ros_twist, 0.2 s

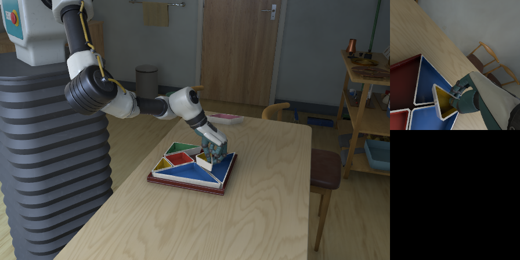R 293 -491 835, -5 5 -100, 70 -71 -7, 0, tips 15 41 124, 24 53 125, 6 54 124, -10 42 56, -22 42 51. Base. Camera -487 -1224 1413, 63 66 -41, 73 -68 3

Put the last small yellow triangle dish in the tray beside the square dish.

twist: {linear: {x: 0.064, y: 0.103, z: -0.002}, angular: {x: 0.00, y: 0.00, z: 1.24}}
gripper: {position: 0.000}
thumb: {thumb_x: 0.000, thumb_y: 0.000, thumb_z: 0.000}
index: {index_x: 0.000, index_y: 0.000, index_z: 0.000}
middle: {middle_x: 0.000, middle_y: 0.000, middle_z: 0.000}
ring: {ring_x: 0.000, ring_y: 0.000, ring_z: 0.000}
little: {little_x: 0.000, little_y: 0.000, little_z: 0.000}
cmd_vel: {linear: {x: 0.000, y: 0.000}, angular: {z: 0.00}}
